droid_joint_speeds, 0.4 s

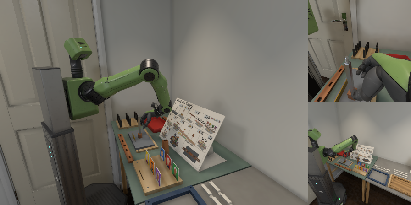R joints -46 128 108 53 93, 334 -246 112, -52 24 -82, 38 92 3, 41, tips 15 19 124, 24 74 126, 6 75 125, -10 40 66. Torso joints 602. Base. Camera -294 -1044 558, 65 71 -28, 73 -68 -3

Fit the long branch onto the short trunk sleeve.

[0.00, 0.00, -0.01, 0.03, 0.02, 0.58, 0.000, 0.000, 0.000, 0.000, 0.000, 0.000, 0.000, 0.000, 0.000, 0.000, 0.000, 0.000, 0.000, 0.000, 0.000, 0.000]
